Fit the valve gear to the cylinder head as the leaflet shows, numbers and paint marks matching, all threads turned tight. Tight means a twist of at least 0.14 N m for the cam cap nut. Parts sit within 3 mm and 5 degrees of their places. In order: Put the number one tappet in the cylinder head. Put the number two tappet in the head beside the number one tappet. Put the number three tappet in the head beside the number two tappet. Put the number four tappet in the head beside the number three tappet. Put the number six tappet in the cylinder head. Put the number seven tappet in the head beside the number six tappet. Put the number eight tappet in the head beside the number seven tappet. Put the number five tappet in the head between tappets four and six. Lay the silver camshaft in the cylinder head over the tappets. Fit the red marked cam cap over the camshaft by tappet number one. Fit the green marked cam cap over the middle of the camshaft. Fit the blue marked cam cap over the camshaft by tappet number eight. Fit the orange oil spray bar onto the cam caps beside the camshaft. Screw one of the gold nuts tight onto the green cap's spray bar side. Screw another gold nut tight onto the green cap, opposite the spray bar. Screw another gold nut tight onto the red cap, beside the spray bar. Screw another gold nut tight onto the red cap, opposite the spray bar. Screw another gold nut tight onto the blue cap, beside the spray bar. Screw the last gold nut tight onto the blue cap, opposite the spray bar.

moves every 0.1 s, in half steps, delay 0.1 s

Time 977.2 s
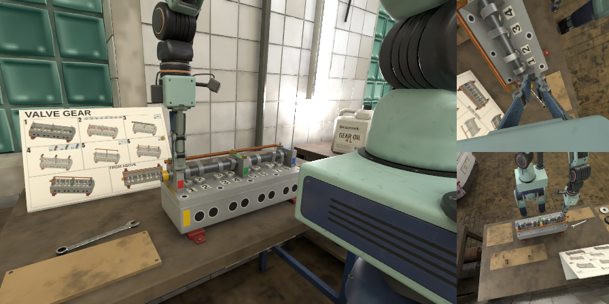C516 R469537376500600500530500405013e516407331

R499500497500524500500
hold
R500500500500492500500
R500500500500450500500
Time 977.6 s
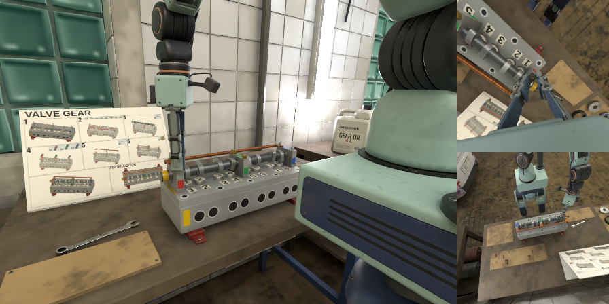C516 R469537376500600500501500400019e514408328

R500500500500408500500
R501500503500390500500
R499500502500386500500
R500500500500382500500
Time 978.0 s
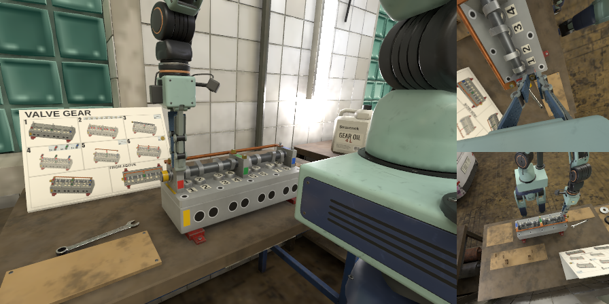C516 R469537376500600500555500416019e516407332

R500500500500384500500
R500500500499384502500
R500500500499384502500
R500498500500384500500
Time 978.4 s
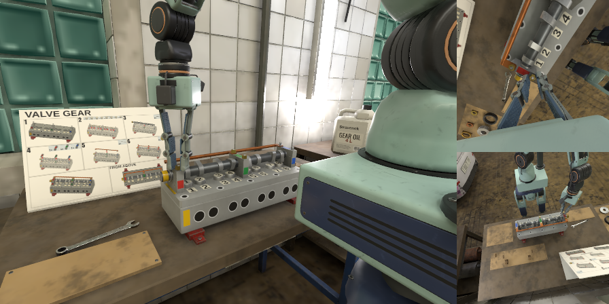C516 R469537376500600500599500488019e520405339

R500498500500384500500
R500500500500384500500
R502502501500386500500
R500500500500386500500e508498518
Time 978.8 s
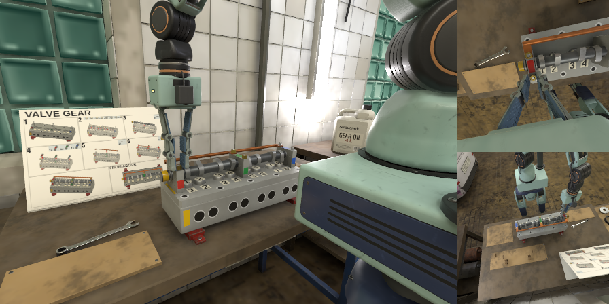C516 R469537376500600500572500569019e523404344

R500500500500384500500
R500500500500384500500
R502500501500384500500
R500500500500384500500
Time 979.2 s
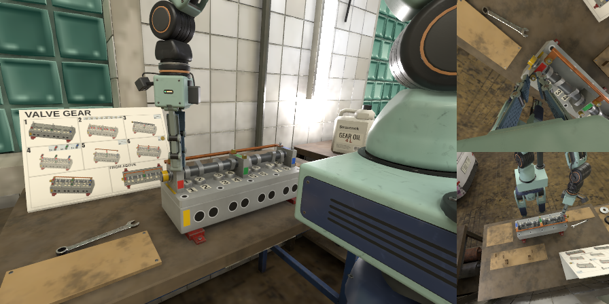C516 R469537376500600500494500600019e525404349

R500500500500386500500
R500500500500384500500
R500500500500384500500
R500500500500384500500
